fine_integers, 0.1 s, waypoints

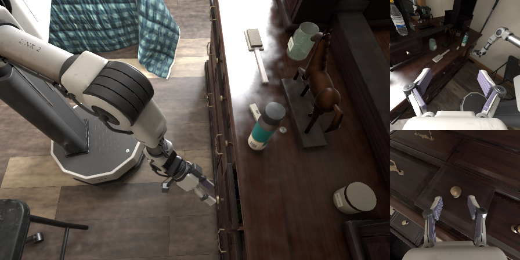R 534 -602 105, 59 -48 -65, 16 85 -50, 56. L 553 281 660, 34 -86 -38, -89 -43 17, 96. Camera 442 -759 915, 10 44 -89, 98 -22 1
53389,-60181,10543,-266,23819,-7090,5627,55256,28110,66029,18850,-10407,11090,9600

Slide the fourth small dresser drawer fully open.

55426,-62050,7725,-256,23817,-7091,5627,55174,28153,66055,18849,-10412,11108,9600
